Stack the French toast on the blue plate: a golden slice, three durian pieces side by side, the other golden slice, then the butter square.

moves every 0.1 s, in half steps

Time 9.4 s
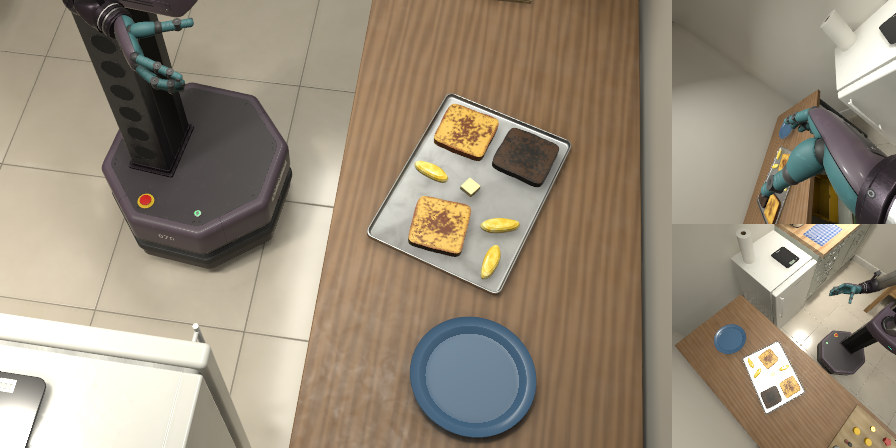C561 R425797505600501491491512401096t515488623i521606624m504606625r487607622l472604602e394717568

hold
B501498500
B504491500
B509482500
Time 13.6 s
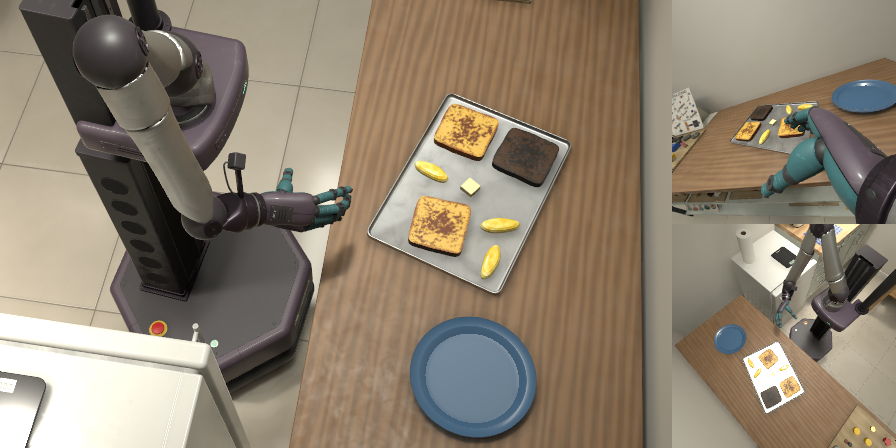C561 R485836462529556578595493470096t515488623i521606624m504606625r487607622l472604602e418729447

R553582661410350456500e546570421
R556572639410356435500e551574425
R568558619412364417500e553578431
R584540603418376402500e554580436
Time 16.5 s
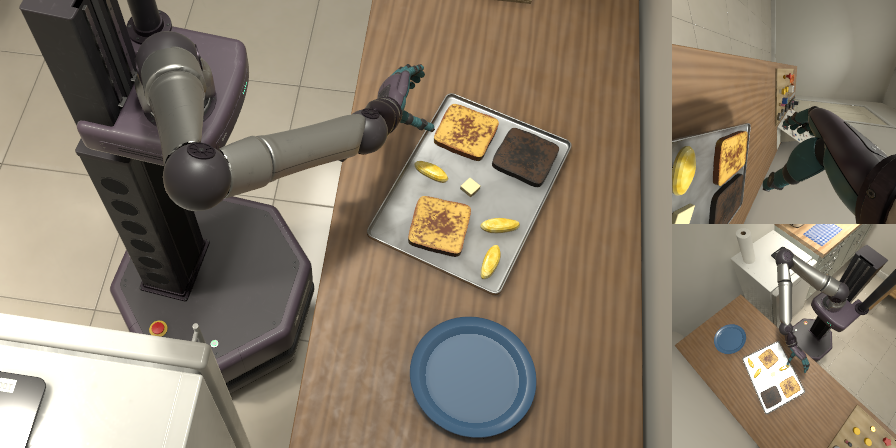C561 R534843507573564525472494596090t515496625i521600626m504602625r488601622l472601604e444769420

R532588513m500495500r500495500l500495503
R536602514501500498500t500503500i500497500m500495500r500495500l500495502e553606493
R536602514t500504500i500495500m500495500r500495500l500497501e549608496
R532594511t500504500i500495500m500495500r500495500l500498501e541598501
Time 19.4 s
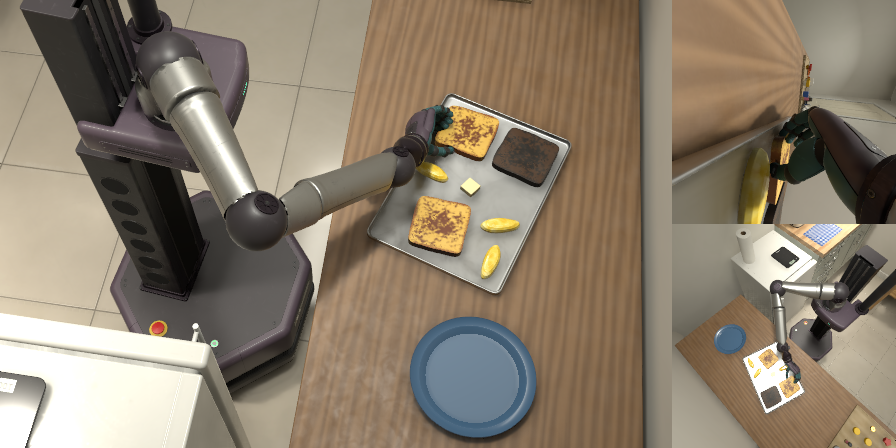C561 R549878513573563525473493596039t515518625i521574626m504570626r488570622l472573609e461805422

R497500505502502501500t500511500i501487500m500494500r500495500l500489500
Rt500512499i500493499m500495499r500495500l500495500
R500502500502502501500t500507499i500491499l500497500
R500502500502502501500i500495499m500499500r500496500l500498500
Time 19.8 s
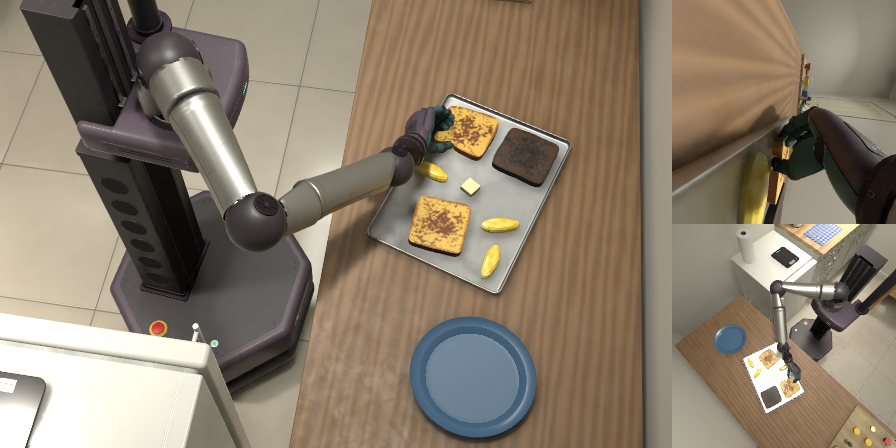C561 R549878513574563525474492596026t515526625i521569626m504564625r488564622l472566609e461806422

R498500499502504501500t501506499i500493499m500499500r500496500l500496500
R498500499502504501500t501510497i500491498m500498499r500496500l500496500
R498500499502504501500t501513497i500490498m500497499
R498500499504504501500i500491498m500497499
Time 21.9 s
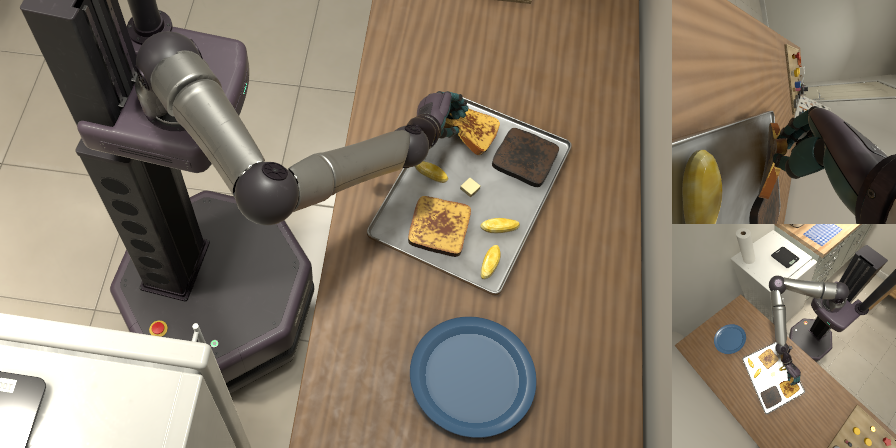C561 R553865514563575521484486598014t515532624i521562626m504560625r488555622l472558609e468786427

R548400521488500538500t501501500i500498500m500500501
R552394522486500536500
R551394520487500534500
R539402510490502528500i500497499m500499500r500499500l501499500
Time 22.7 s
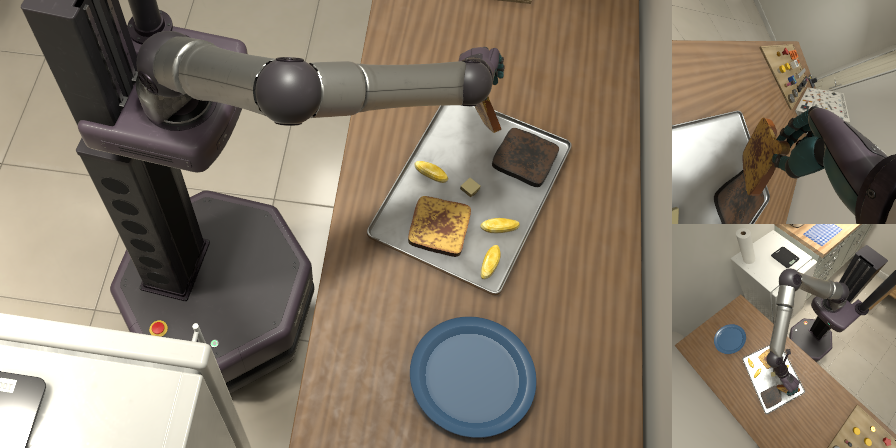C561 R564838513537592510494492599014t515531624i521561626m504559625r488554622l473556609e476755449

R496464375499542502500
R493474362500548500500
R490478357500548500500
R491484355500550500500m500499500r500499500l500499500
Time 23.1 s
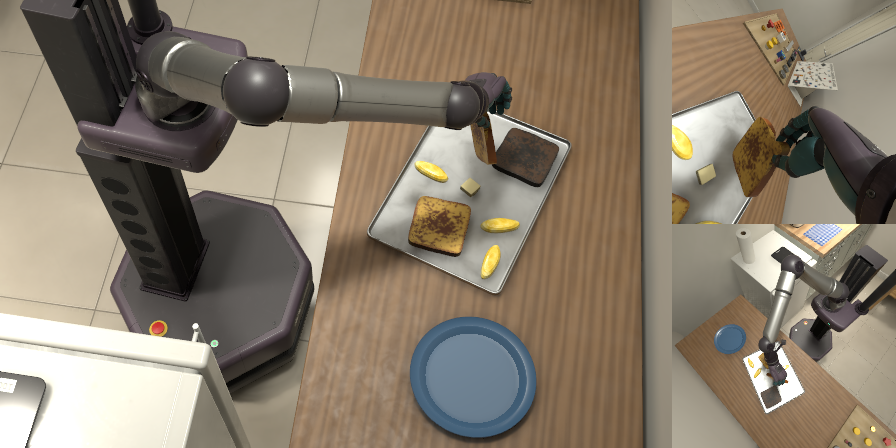C561 R563833492537593500519492598014t515531625i521561626m504559625r488554622l473556609e464748444

R491486355500550500500
R493488355500550500500
R493490353500550500500i500497500
R493492353498550499500
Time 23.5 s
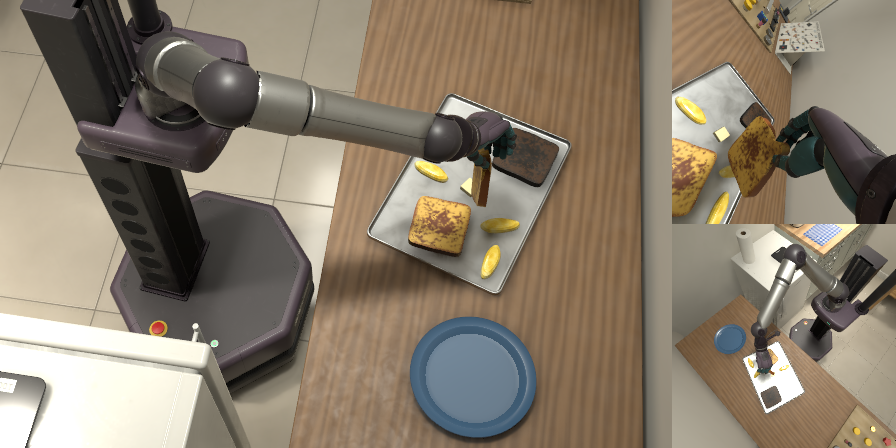C561 R562831467536593490546492589014t515531625i521561626m504559625r488553622l473555609e455745441

R493494353498550499500
R491496355498550499500t500503499r500499500l500499500
R493496355500550500500m500499500
R493498353500550500500
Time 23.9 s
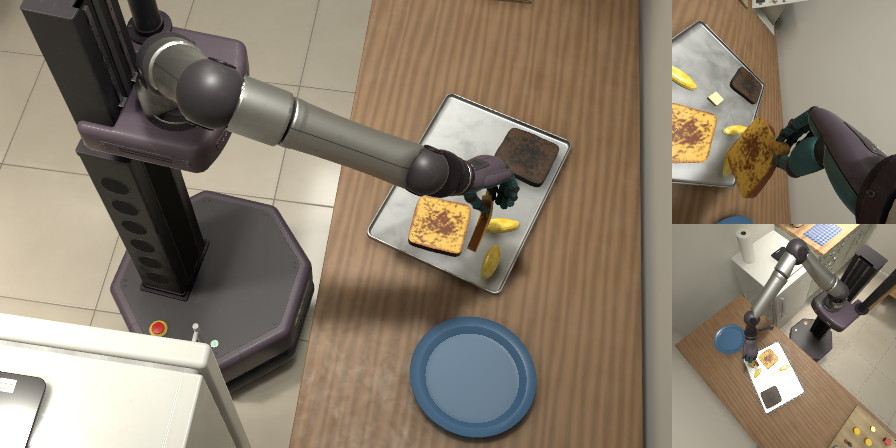C561 R561831443531593480569492572013t515531625i521560626m504558625r488553622l473555609e450743439

R495500354500550500500
R495502354498550499500
R495502356498550499500e514502504
R493504355498550499500e522506504
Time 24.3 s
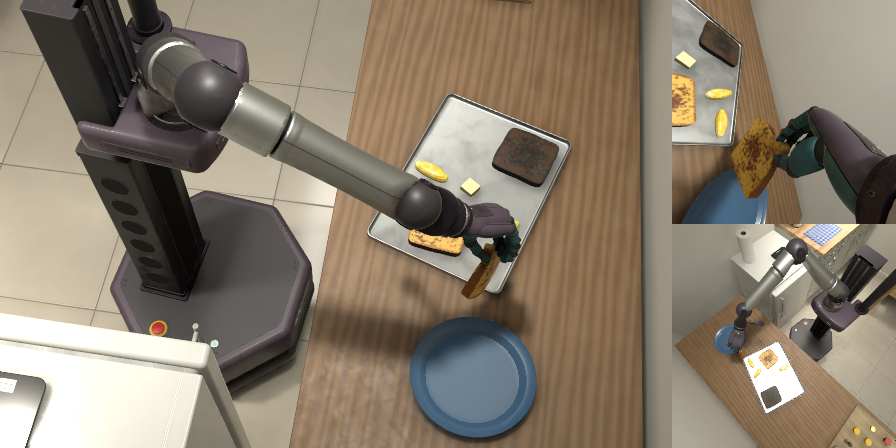C561 R560831418524593472586492550012t515532624i521560626m504558625r488552622l473554609e450744439

R495506356498550499500e528512503
R495510356499550498500e535520501
R495514356499550498500
R494518358498550499500
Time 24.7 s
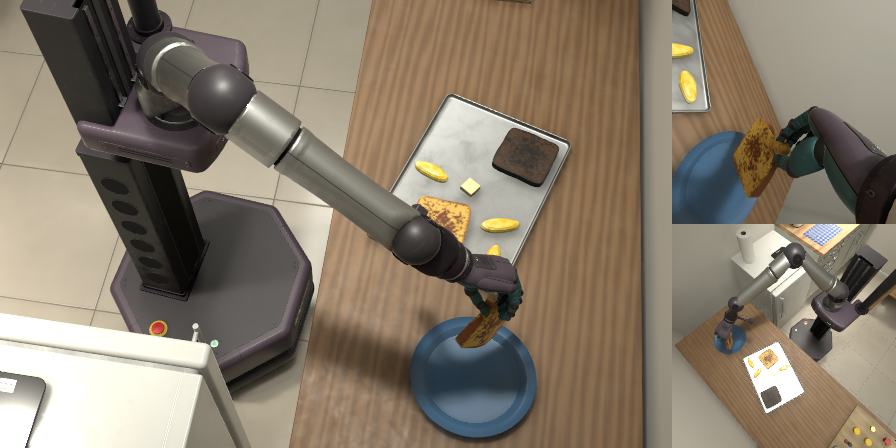C561 R559833394516593466597492524012t515532624i521560626m504558625r488552622l473554609e455746439

R496524360498548499500
R496530375498544499500
R498538392498536499500
R497546425498526499500
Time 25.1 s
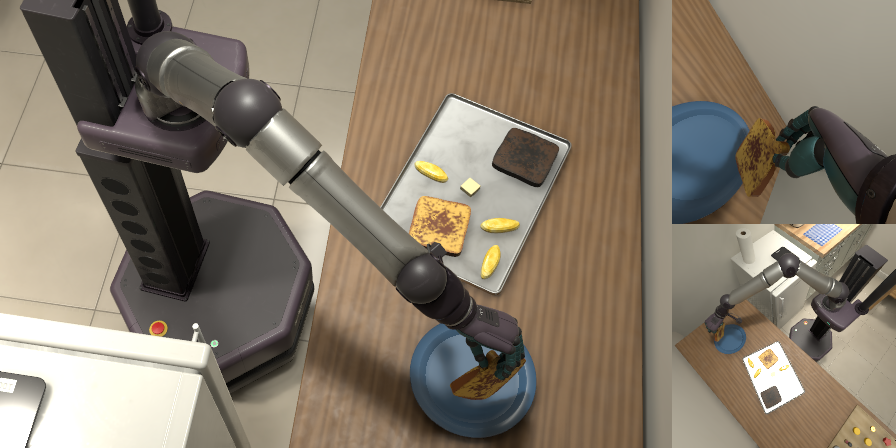C561 R558838372507593463600492499012t514532624i521560626m504558625r488552622l473554609e463754438

R497554458498516499500
R497558497
R494560531496504499500
R491564564488502499500
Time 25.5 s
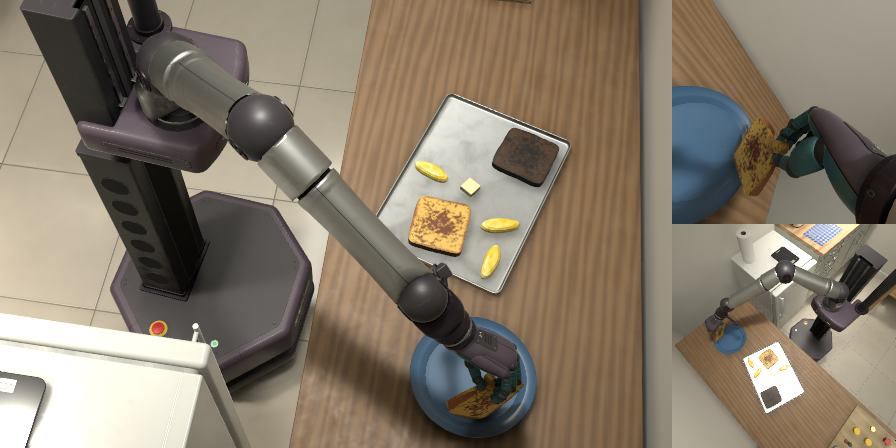C561 R557848368504593462599492491012t514532624i521560626m504558625r488552622l473554609e466760437

R489566588476502498500
R488572598466500497500
R488578598458500495500
R487580588454500494500
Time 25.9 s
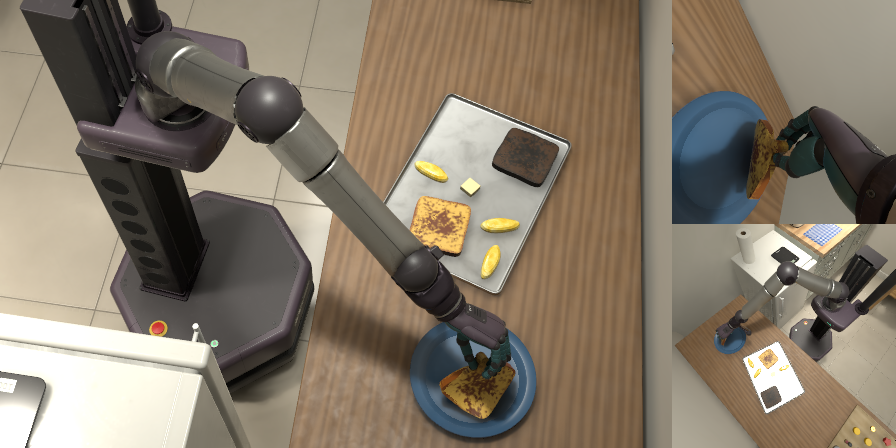C561 R556859382505585448599489492012t514532624i521560626m504558625r488552622l473554609e471756443

R488580577452500494500e573532554
R487574565456500495500e571548546
R490568553462500496500e563554537
R491558541474500497500e549552525
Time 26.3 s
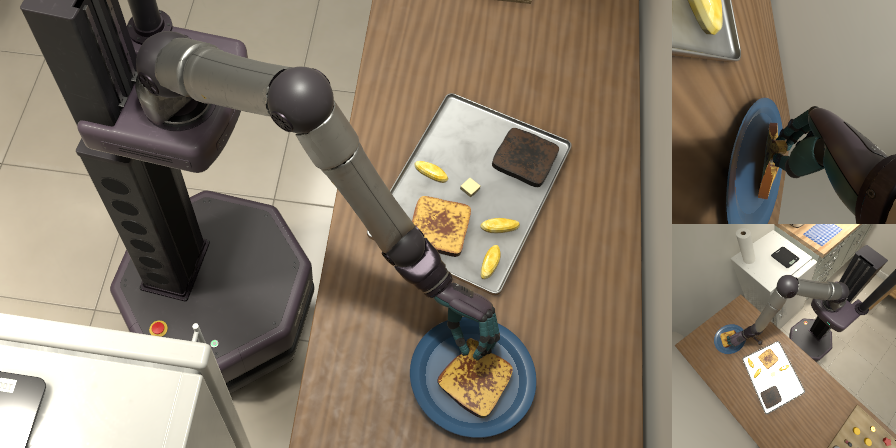C561 R555871393508570429599484496012t514532624i521560626m504558625r488552622l473554609e482762451

R494546530484500500500e535542517
R495528517492500500500t501499500i500502499m500504500r499506501l499505501
Rt501492500i500509499m500511500r500511500l499512501
Rt501488500i500513500m500513500r500521500l500519500
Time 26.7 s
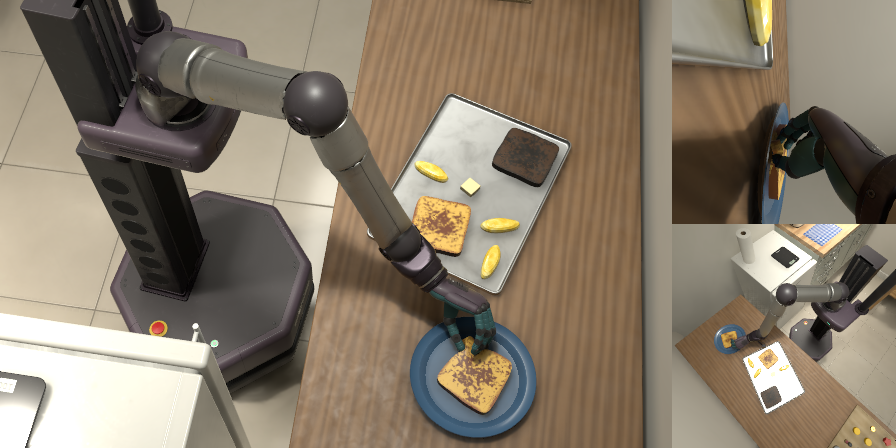C561 R554877396508564424599484497018t515529624i521563625m504562625r487558622l472560610e486767453

Rt500490500i500512500m500512500r500516499l500512500
Rl501508499
Rr500504500l500505499
hold
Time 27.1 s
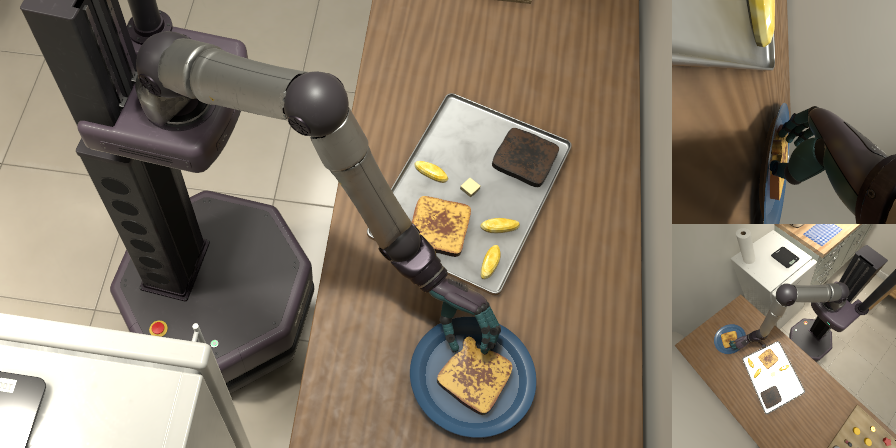C561 R554877396508564424599484497039t515520624i521575625m504574625r487574621l472574609e486767453

Rr500501500l500503500
Ri500499500
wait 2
R499486504504500499500
R498472508506502500500
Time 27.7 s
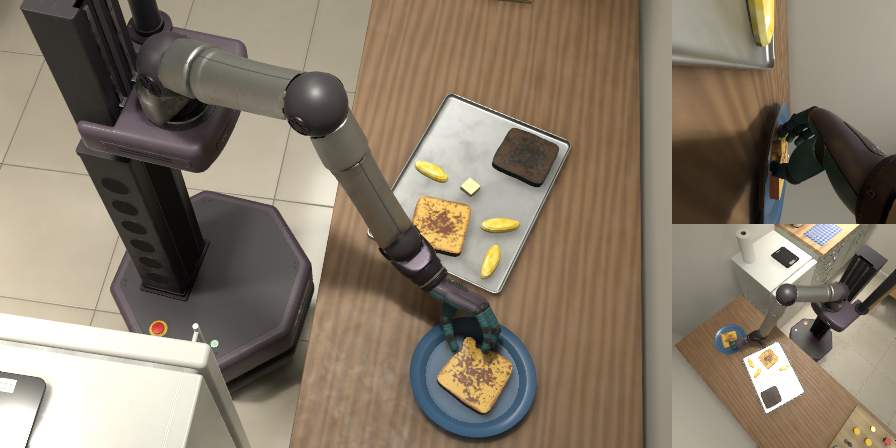C561 R554877396508565424599484497040t515519624i521574625m504574625r487575621l472577609e486767453

R500450516510502501500
R503436530510504503500i500501500m500501500
R512426549499510502500
R519428567489516503500t500499500r500501500e524452595
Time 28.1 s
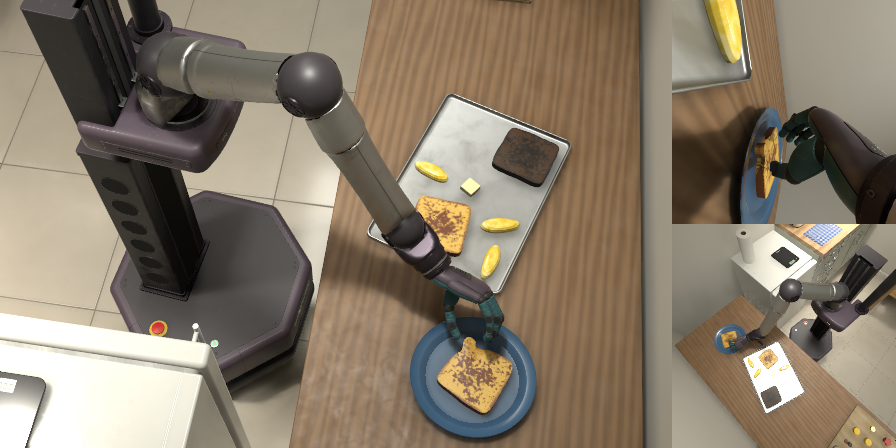C561 R555868400506568427599485494040t515519624i521575625m504575625r487575621l472577609e484758457

R531440593481524503500e544474623
R539454612478532505500m500501500l500501500e552496634
R545474628481538508500e553516628
R547490635489540510500t500499500i500501500
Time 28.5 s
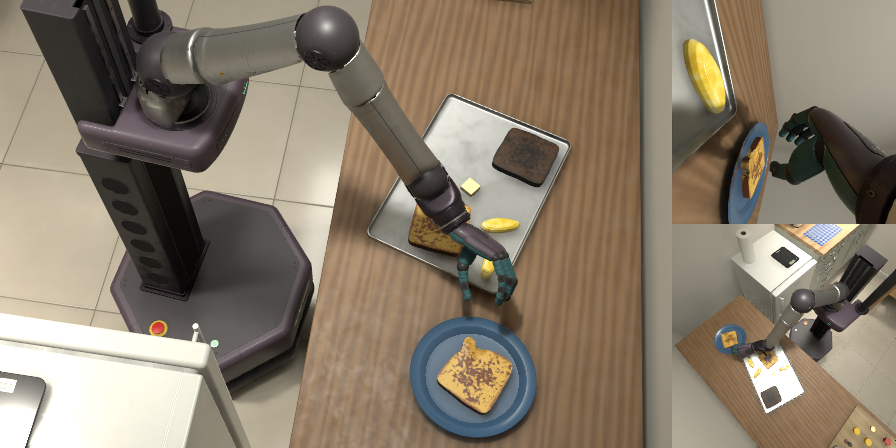C561 R561859416493560420597485481042t515518624i521575625m504576625r487576621l472578609e491755477

R543512634497540510500
R541530627506538508500
R533542608509532504500
R527546586510526503500r500501500l500501500
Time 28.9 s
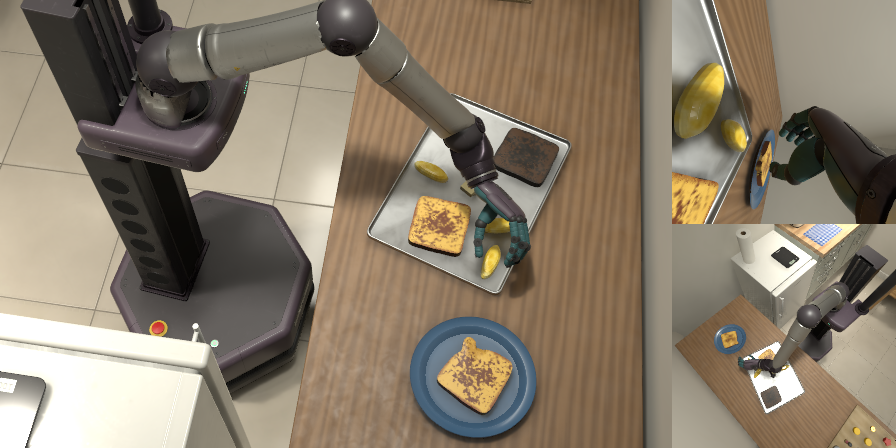C561 R568863437474560424591489461043t515518624i521576625m504576625r487576621l472578609e498764488

R517542560508518502500
R512534540504512501500
R506520522
R502510509
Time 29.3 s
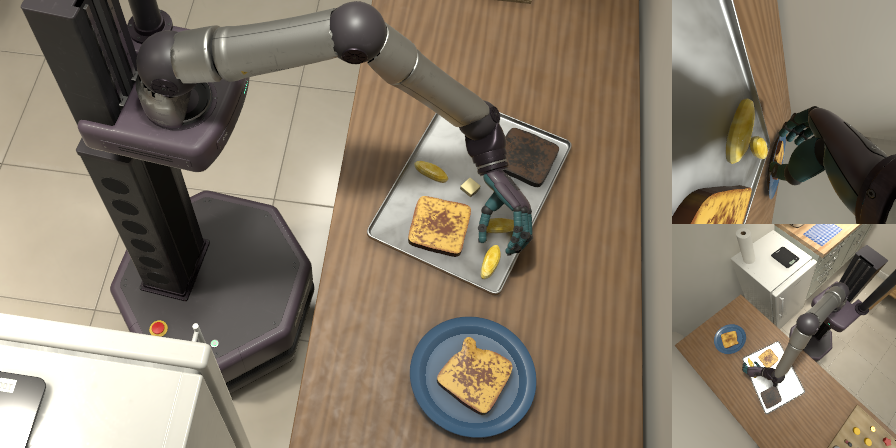C561 R570869445467561428588491453043t515518624i521576625m504576625r487577621l472579609e502771491

hold
hold
R498498499
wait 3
R499496498
hold
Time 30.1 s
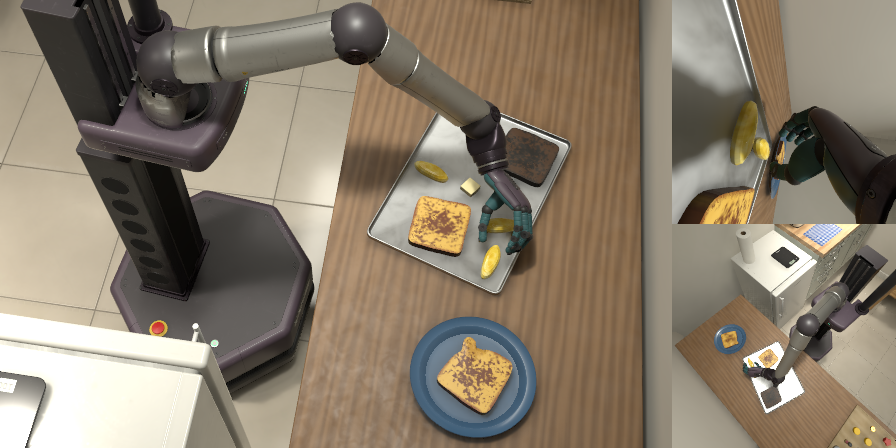C561 R570869446467561428588491452043t515518624i521576625m504576625r487577621l472579609e502772492

hold
hold
R492508490502500499500
R489518480502498499500
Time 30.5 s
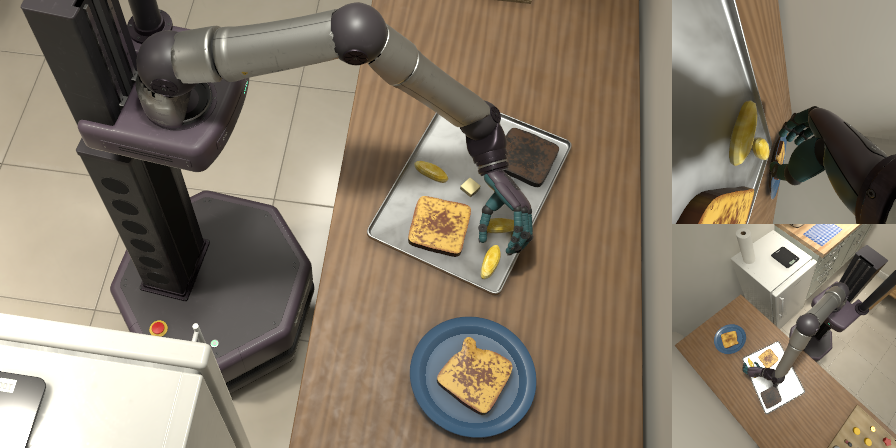C561 R570870445467562429588491452043t515518624i521576625m504576625r487577621l472579609e502772491

R486532474
R487540472
R489540479500498500500
R491534485t500506500i500494500m500494500r500494500l500495500
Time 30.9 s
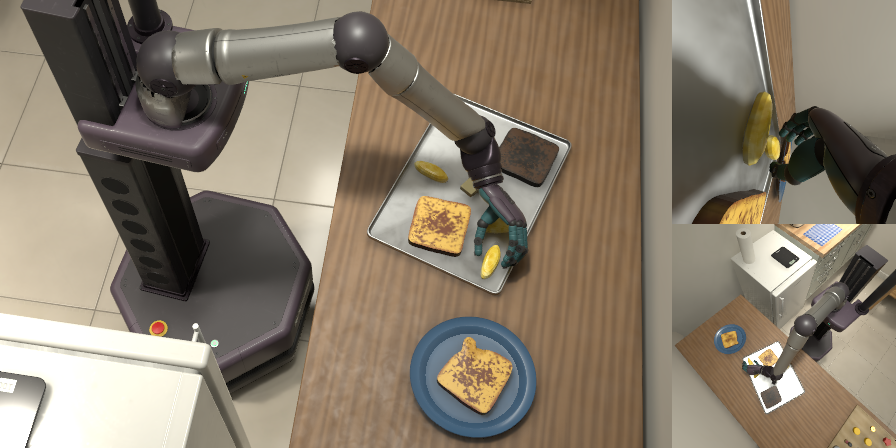C561 R569876441468562429588492453043t515518624i521576625m504576625r487577621l472579609e502775489

R493522494t500512500i500488500m500488500r500488500l500489500
R497510497499500498500t500512500i500488500m500488500r500488500l500489500
R498504499499502496500t500503500i500499500m500499500r500494500
R498500499497504495500t501505499i499498499m500499499r500494500l500493500
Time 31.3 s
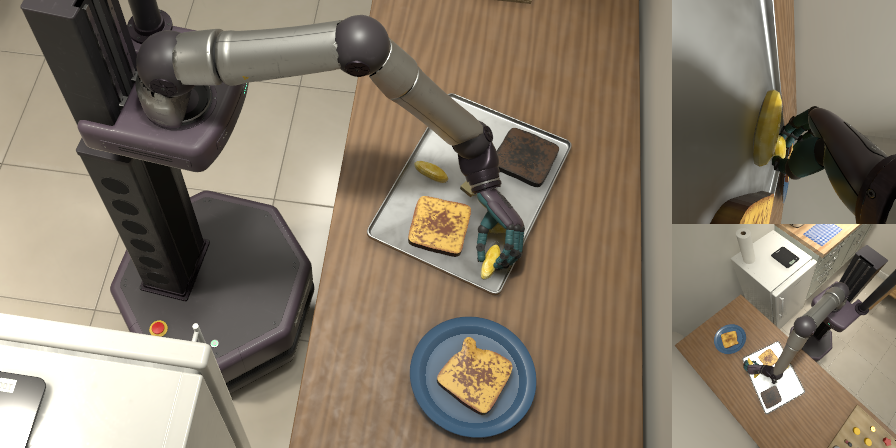C561 R568878441469562428588490453024t514527625i521567625m504566625r487564621l472567609e503777489

R498500499498506493500i499497499m500499499r500495500
R498498499498506493500t501505499
Ri500497500
hold
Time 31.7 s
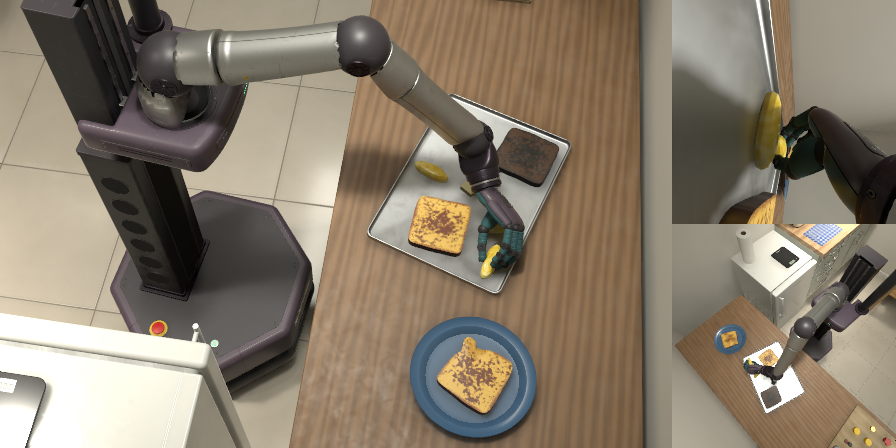C561 R568878441469562428586487451020t515530624i521565625m504564625r487560621l472562609e503778490

hold
Rm500499500l501499500
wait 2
R498488499r500499500
R498472499498498499500
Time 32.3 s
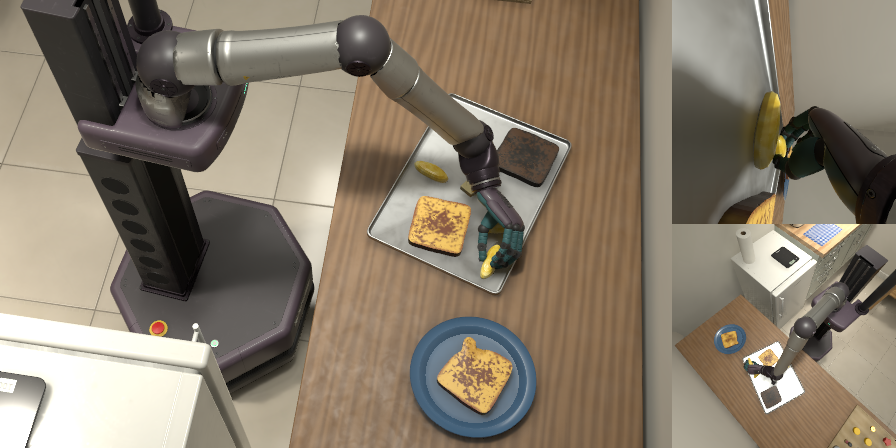C561 R568877441469562428586487451019t515530624i521565625m504564625r487559621l473561609e503778490

R497450497498494499500
R496434491498490499500
R493430480496482501500
R490434468496474501500
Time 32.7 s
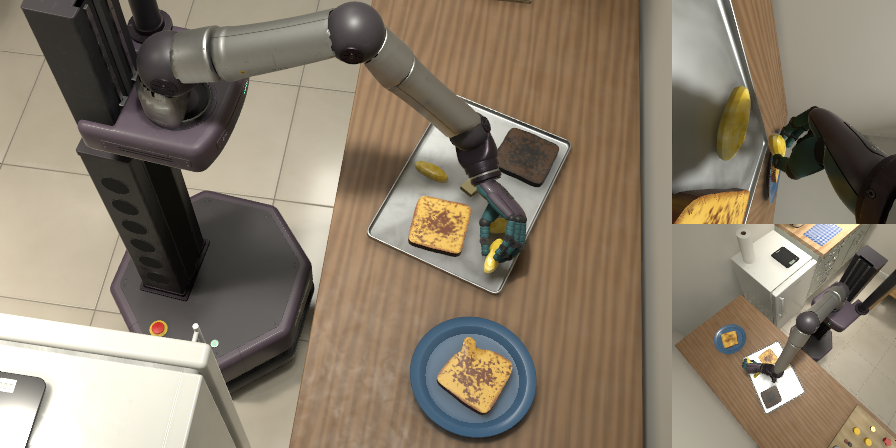C561 R568868439474561425589486457019t515531624i521565625m504564625r487559621l473561609e501770490

R485444457493466502500
R483456448493460502500
R480468441493456502500
R479478439494454500500
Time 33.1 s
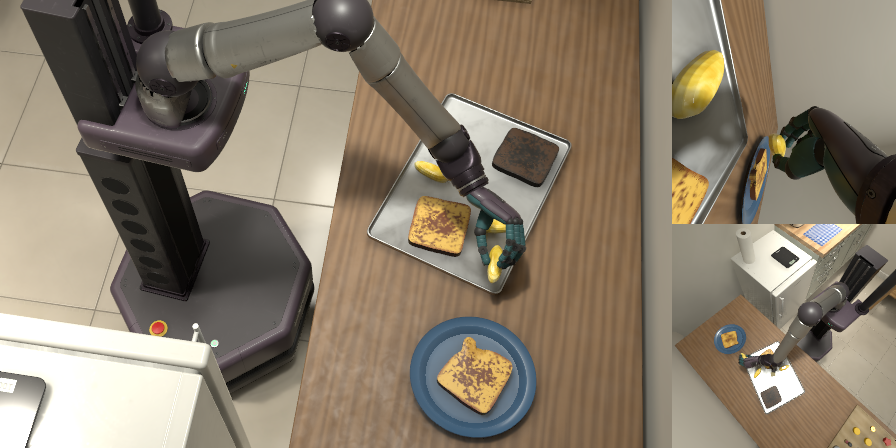C561 R567860430491557419597486479018t515531624i521565625m504564625r487559621l473561609e496759488

R479484439496452501500
R477490438496452499500
R480492437498450499500
R480498437498450499500
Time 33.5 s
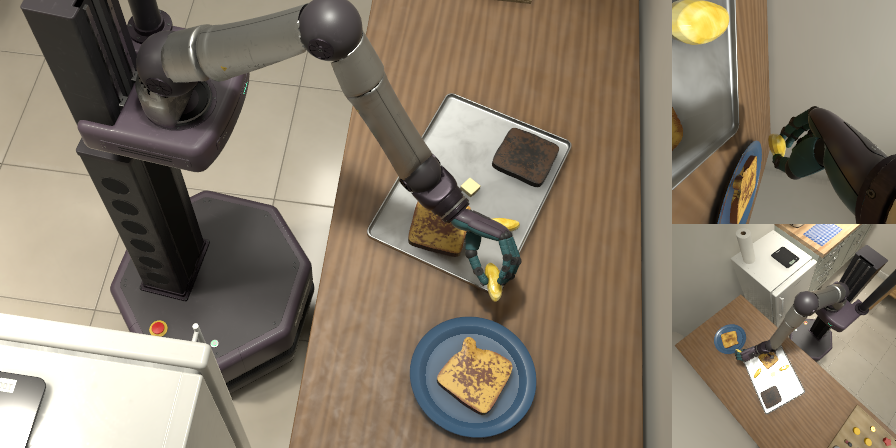C561 R565859420513555418599485506018t515531624i521564625m504563625r487559621l473561609e491754479

R480498437500450500500
R480502437500450500500
R480504437502450501500
R482506435504450501500
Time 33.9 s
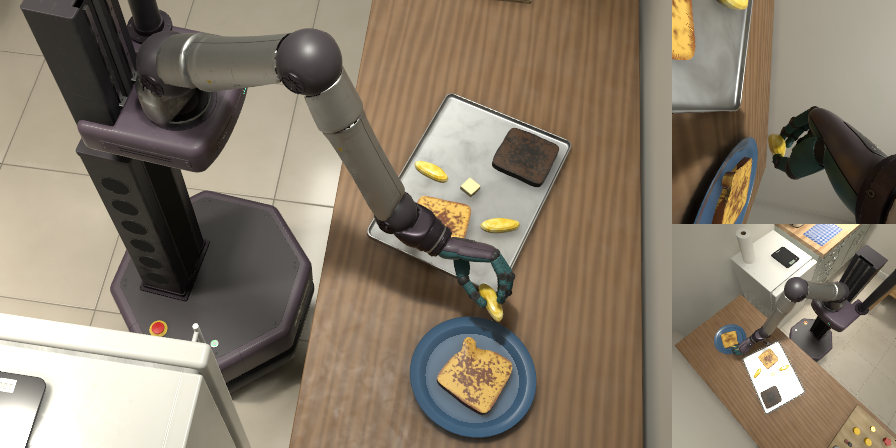C561 R562859410535556425593486533018t515531624i521564625m504563625r487559621l473561609e484753462

R482510433506450502500
R482512433506450502500
R482514433505452503500
R482518435505454503500
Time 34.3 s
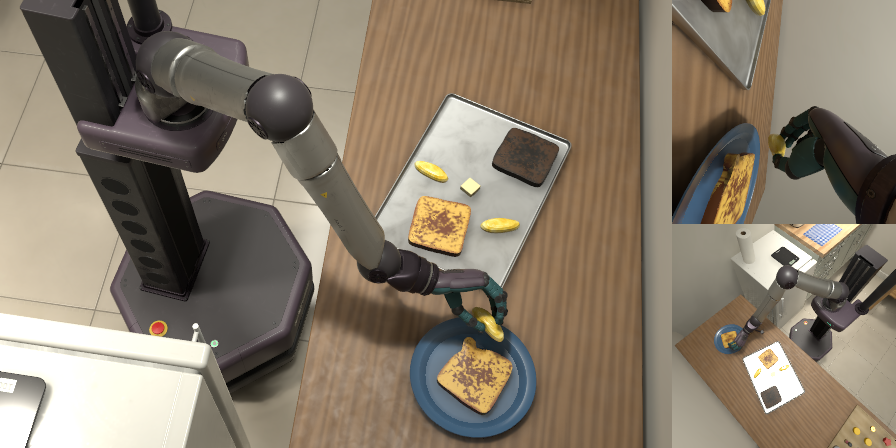C561 R560862400553559438581486556018t515531624i521564625m504563625r487559621l473561609e473758444

R484518442505460503500
R486520451505466503500
R491516464503472505500e490542468
R492512475503480505500
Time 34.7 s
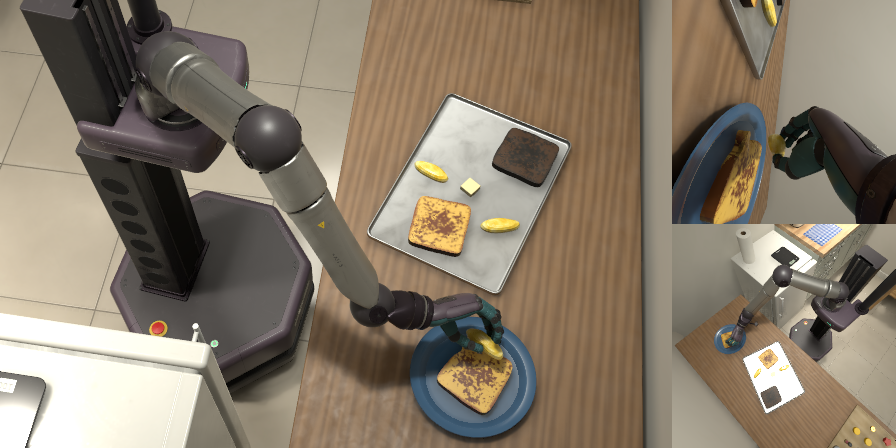C561 R559865393562561451570486570018t515531624i521564625m504563625r487559621l473561609e469765435

R495506486501488502500
hold
hold
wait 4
R499496504
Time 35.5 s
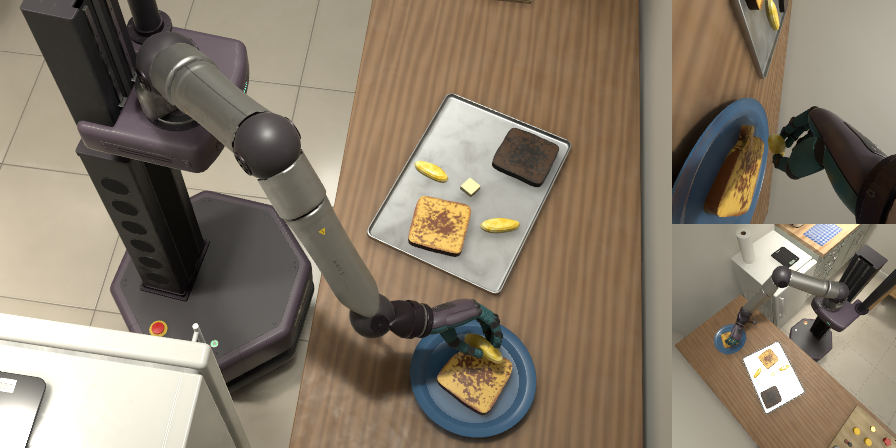C561 R559866391563562453567486573018t515531624i521564625m504563625r487559621l473561609e468768434

R498496506
hold
R499498504
hold
hold
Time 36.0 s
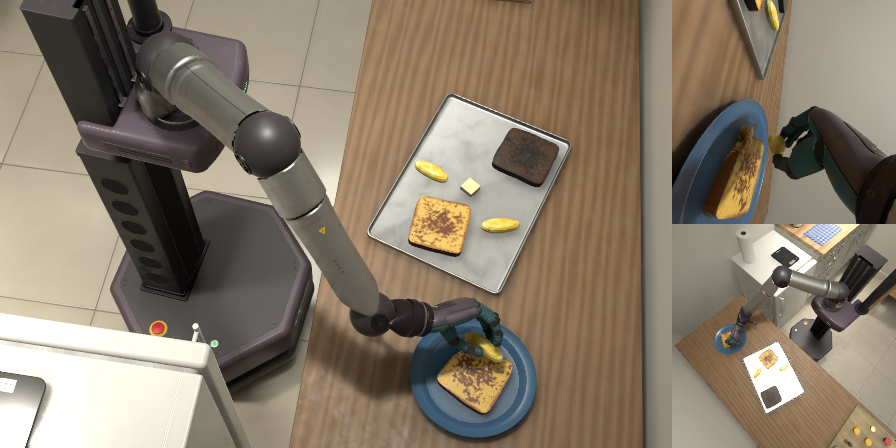C561 R559865392563562453567486573018t515531624i521564625m504563625r487559621l473561609e468767434

R502506499
R508516494
R510528492
R510536492
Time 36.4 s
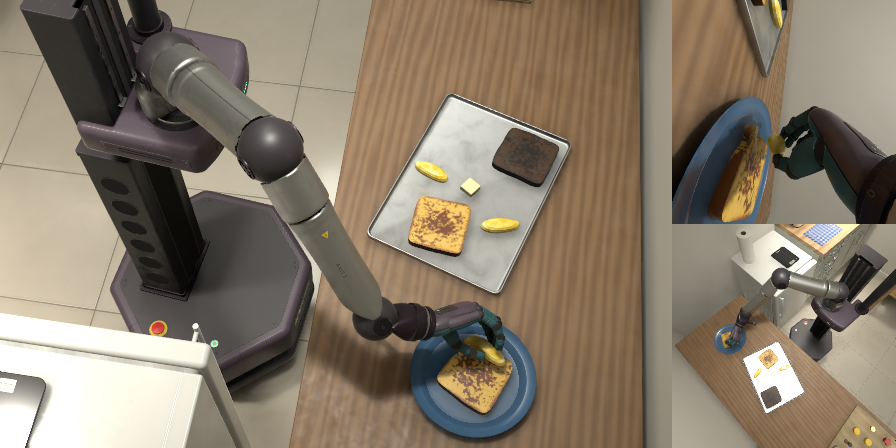C561 R560869391563562453567486573018t515531624i521564625m504563625r487559621l473561609e469770433

R508536494
R505530497
R502518499t500499500i500500499m500501501r500503500l499503500
Rt500495501i500504500m500505501r500509500l499508500
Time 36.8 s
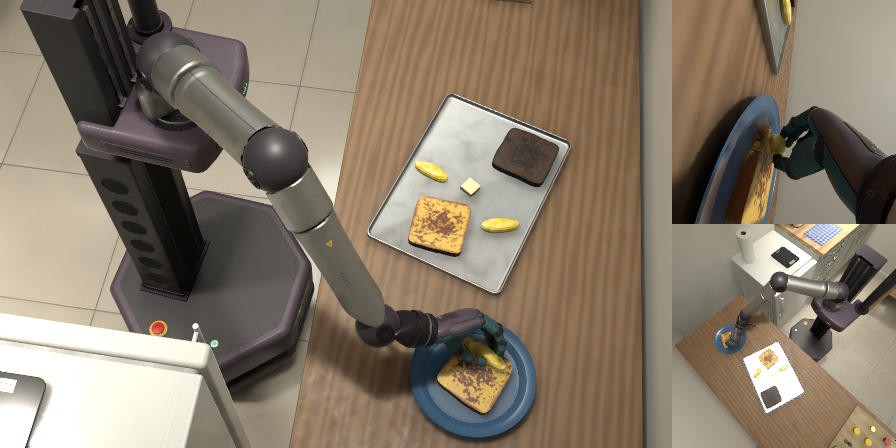C561 R561874390563562453567486573020t515530624i521565625m504564625r487560621l472563609e471775432

Rt500493500i500506500m500507500r500510500l500511500
Rt500493500r500509500
Rt500496500m500503500
Rl500502500
hold
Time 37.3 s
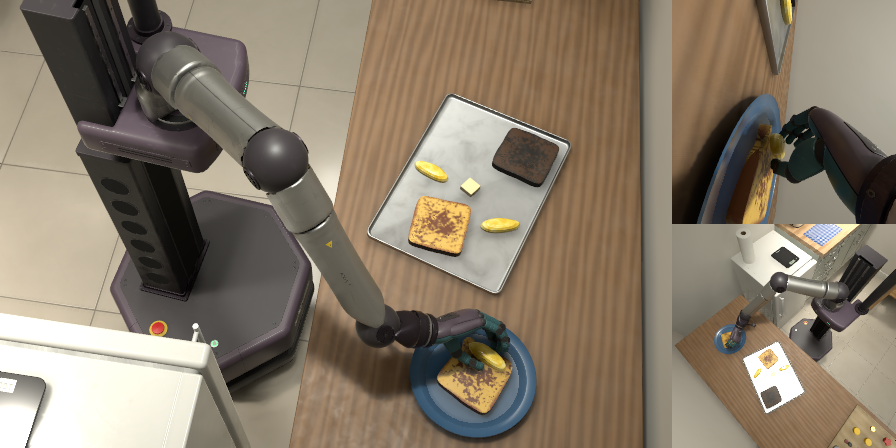C561 R561874390563562453567486573033t515522624i521571625m504571625r487571621l472573609e471776432

hold
hold
R497486503
R494474507500498500500
R492454514498496499500
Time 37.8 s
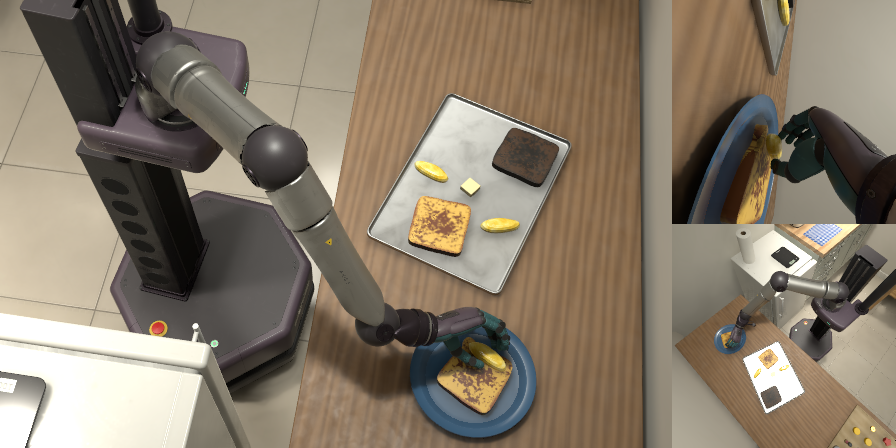C561 R561871390563562454567486573033t515522624i521571625m504571625r487571621l472573609e471774433

R493440527497494497500i500501500m500501500r500501500l500501500
R496436547495488495500
R501438568494482492500t500499500i500502500m500502500r500502500l500501500
R505450592492474492500m500501500
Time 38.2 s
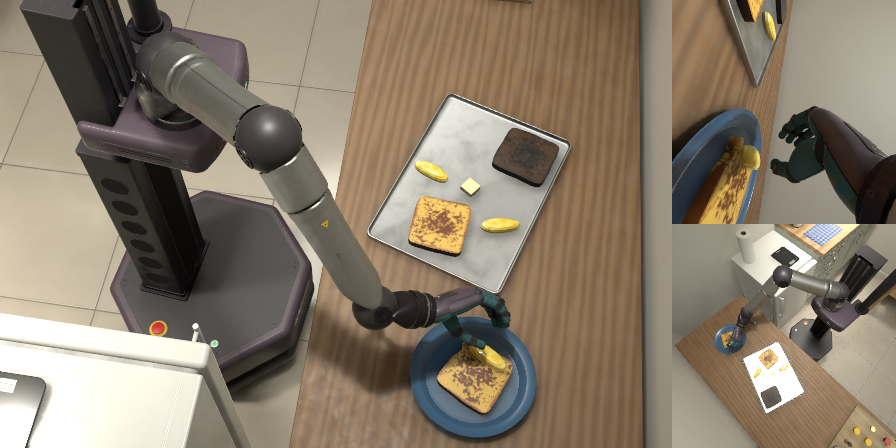C561 R561862398568559456561487578035t515522624i521572625m504572625r487573621l472574610e469765435

R508460612492468492500t500498500i500502500m500502500r500502500l500502500e498460522
R510474625493464494500m500501500e505470522
R511482629495462495500t500498500i500502500m500502500r500502500l500502500
R511490631496462499500i500501500m500501500
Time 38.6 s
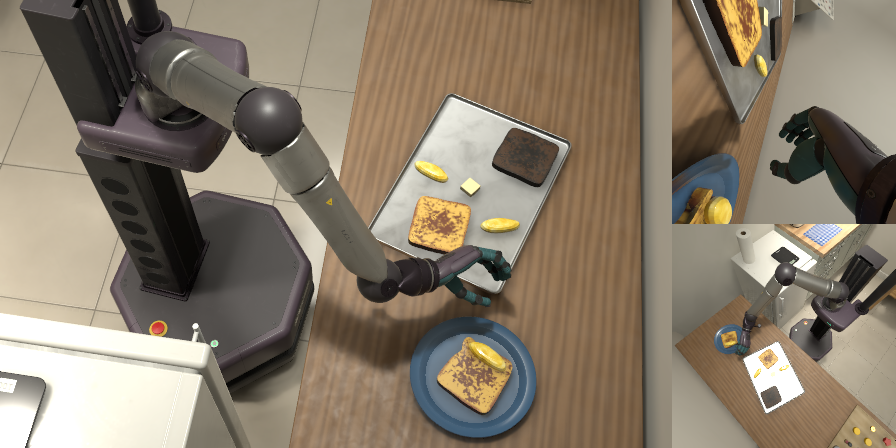C561 R563857418578555469544488589039t515520624i521574625m504574625r487575621l472576610e469759439

R513496632498462501500t500498500i500502500m500502500l500502500
R513506632499462504500i500501500m500501500r500501500
R511516629498462508500t500498500i500501500m500501500r500501500l500502500
R511528621499464510500i500501500m500501500
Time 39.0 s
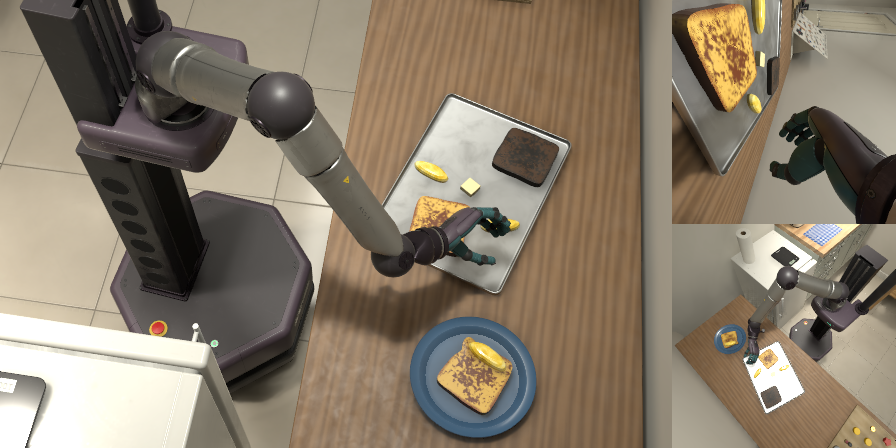C561 R566859440581556485525490596042t515518624i521575625m504576626r487576621l472578610e474757445

R512540613499466510500t500498500r500501500
R510546596499472510500
R506548578500476508500
R504540557498482506500
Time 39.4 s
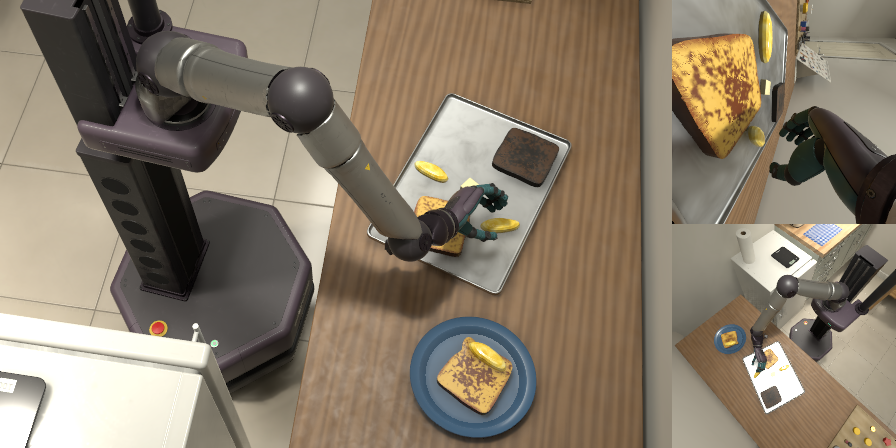C561 R568866456579561498509491599044t514517624i521576625m504576626r487577621l472579610e481761450

R502530540499488504500e517524505
R501518521
R499508510
hold
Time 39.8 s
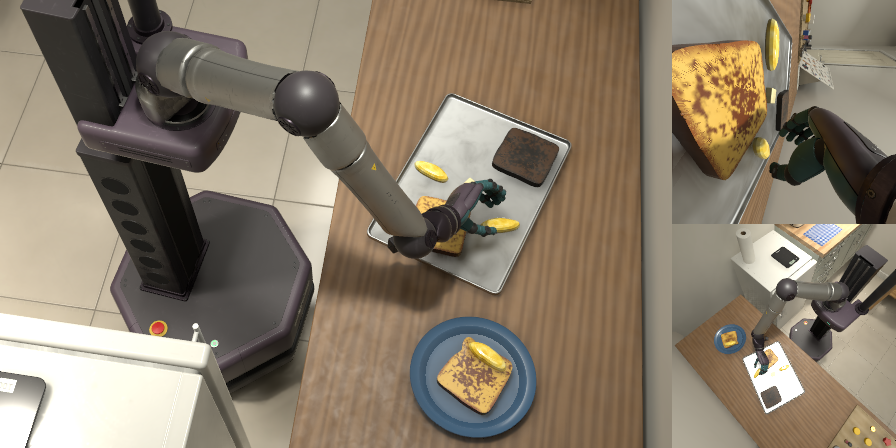C561 R568869460579562500506492600044t514517624i521576625m504576626r487577621l472579610e483764450

hold
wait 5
R506508500499498502500
R517518498
R525532498
